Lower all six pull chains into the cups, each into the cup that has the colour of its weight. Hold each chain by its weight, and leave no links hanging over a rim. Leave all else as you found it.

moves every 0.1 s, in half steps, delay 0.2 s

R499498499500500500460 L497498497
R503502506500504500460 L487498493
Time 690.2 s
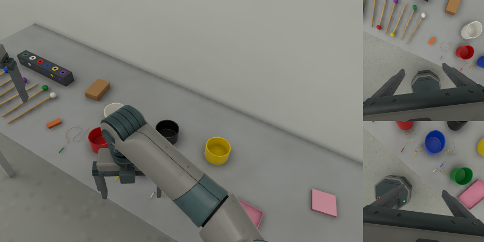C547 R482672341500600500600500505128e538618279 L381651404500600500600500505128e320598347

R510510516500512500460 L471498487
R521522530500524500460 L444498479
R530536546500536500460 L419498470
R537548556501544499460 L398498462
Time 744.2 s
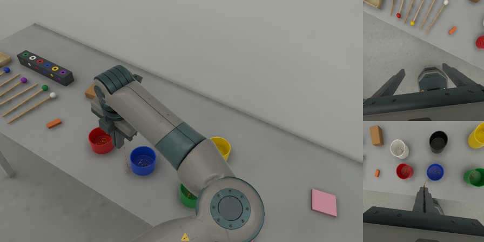C547 R469662377490598519579520443003e529607298 L349651391500600500600500505128e282596340

R499390501517514506500
R496416498513516505500
R497434500510516504500
R507440502506516503500
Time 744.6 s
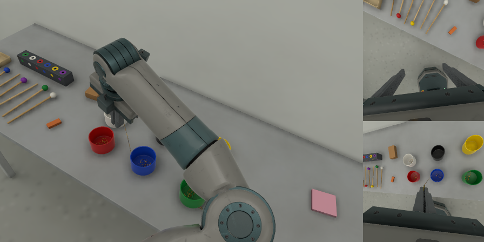C547 R470641378487594530574530440003e529602294 L349651391500600500600500505128e282596340

R518436505504516502500
R532422508503516500500
R545412512501516499500
R562412516500516500500e484466504
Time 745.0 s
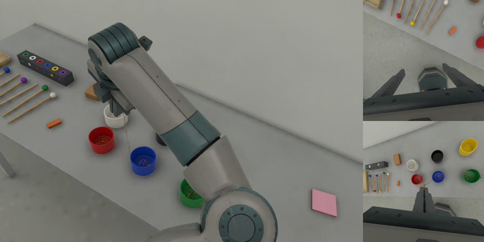C547 R471631379487593535568534435003e529599293 L349651391500600500600500505128e282596340

R579422519499516499500e486470502
R600442524499516499500e493484498
R620462527501516499500e499496499
R636480533501516499500e503506500
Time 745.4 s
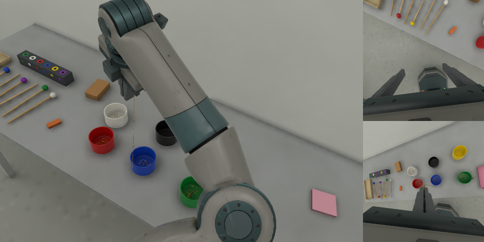C547 R480618381490593536562534430003e527594293 L348651391500600500600500505128e282596340

R648490533501516499500e504510502
R652494535501514499500e501508507
R655498535500514497500e495506515
R649498535500512497500e490500521
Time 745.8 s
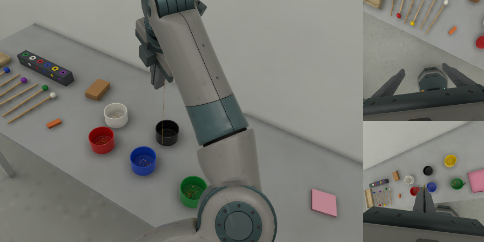C547 R499614387492593537556534425003e527594292 L349651391500600500600500505128e282596340

R645500533502512496500e485494528
R629498528502512496500
R615498525502510496500
R591498521502508496500
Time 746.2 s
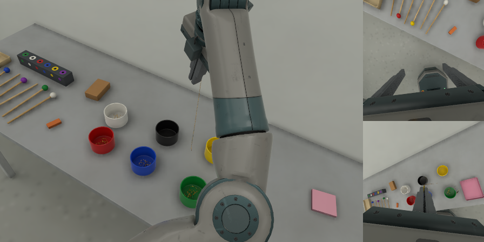C547 R520614392494593536552534422003e526595294 L349651391500600500600500505128e282596340

R575498517501506499500
R556498513501506499500
R544496508
R527496505
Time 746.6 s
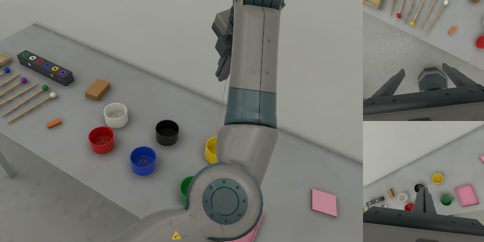C547 R537614396497593537548534419003e523593299 L349651391500600500600500505128e282596340

hold
hold
hold
hold
